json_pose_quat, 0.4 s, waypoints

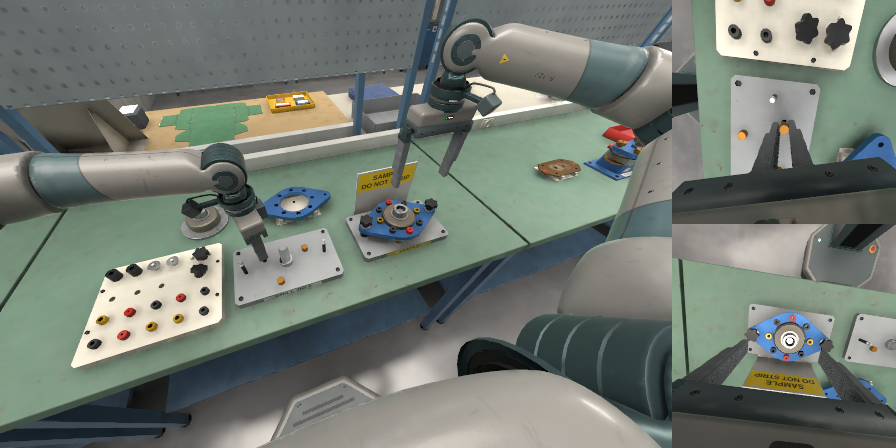R 500 -378 195, 0 0 -100, 0 100 0, 128. L 517 49 40, 0 0 -100, 97 26 0, 16. Base. Camera 130 -28 529, 63 -22 -74, -33 -95 0
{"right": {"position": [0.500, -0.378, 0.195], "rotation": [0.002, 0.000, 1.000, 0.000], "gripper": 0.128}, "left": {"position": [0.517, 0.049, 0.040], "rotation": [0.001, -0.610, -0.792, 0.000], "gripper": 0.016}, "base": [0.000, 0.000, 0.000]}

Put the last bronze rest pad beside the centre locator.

{"right": {"rotation": [-0.001, 0.000, 1.000, 0.000]}, "left": {"position": [0.516, 0.051, 0.032], "rotation": [0.000, -0.610, -0.792, 0.001], "gripper": 0.000}}
